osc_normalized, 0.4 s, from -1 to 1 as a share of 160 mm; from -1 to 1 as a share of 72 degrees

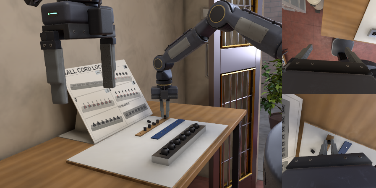R 597 -394 36, 0 0 -100, -92 -38 0, 10. L 418 341 297, 0 0 -100, 0 -100 0, 110. Camera 151 675 369, 45 -87 -20, -89 -45 -5

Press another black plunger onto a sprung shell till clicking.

[-0.200, 0.135, 0.258, 0.002, 0.001, 0.165, 0.88, 0.001, 0.000, 0.000, 0.000, 0.000, 0.000, -1.00]
